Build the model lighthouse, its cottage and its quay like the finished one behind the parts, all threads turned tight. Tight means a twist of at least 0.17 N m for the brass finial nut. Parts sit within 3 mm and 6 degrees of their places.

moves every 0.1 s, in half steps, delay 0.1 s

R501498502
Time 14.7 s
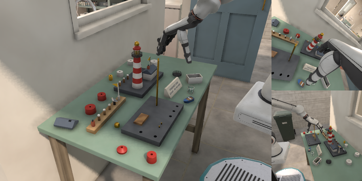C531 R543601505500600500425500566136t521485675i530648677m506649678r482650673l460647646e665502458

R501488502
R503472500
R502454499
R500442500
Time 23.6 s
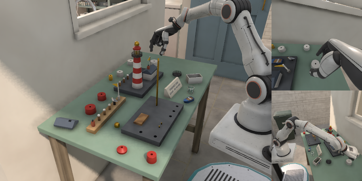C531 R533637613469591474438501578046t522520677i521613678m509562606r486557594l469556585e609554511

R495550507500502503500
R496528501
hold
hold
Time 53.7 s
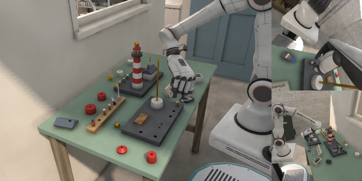C531 R548643480481597487553499415011t521543677i522590678m509561604r486558591l470556584e612529462

R504496502t500497500i499503500r500499502l500500501
R508484506t500491500i499508500
R516474515m500500501
R532478533500498500500
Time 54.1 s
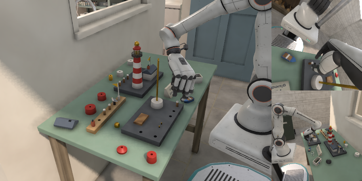C531 R549641481481597487553499415019t521538677i521595678m509562605r486557594l470556585e612529462

R548492551502498499500i500502500m499500500
R558506563502498499500m500499500
R561518563503498497500
R553530554503498497500m499500500
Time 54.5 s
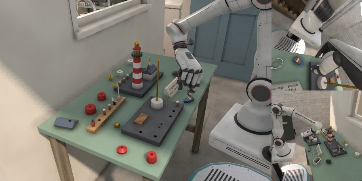C531 R560640492481597487554500416024t521535677i522598678m509562606r486557594l470556585e615528463

R544540544503498497500m500500499
R527540527
R512534511
R504520502
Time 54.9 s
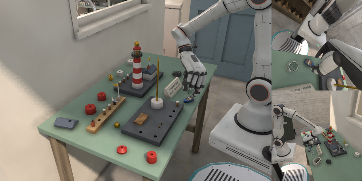C531 R567648501482598488555500416024t521534677i522598678m509562605r486557594l470556585e614529467

R502506499
hold
hold
hold
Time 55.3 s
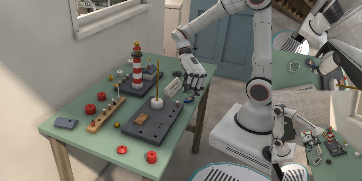C531 R567650500482598489555500416024t521534677i522598678m509562605r486557594l470556585e613530468

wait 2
R501514502500498500500
R501530502501496502500
R500536500
R500530500
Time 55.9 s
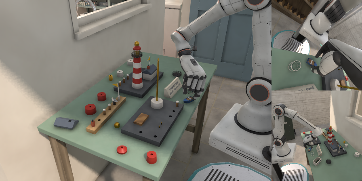C531 R567653501482598489556500417024t521534677i522598678m509562605r486557594l470556585e612530470

R503520500
R503512500
hold
R500500500500500500500
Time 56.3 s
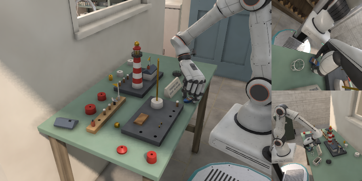C531 R567658501482598489556501417024t521534677i522598678m509562605r486557594l470556585e610531472

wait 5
R500500500
hold
Ri499501501
hold
Rt500503500i499498500m500500501
Rt500509500i500493500
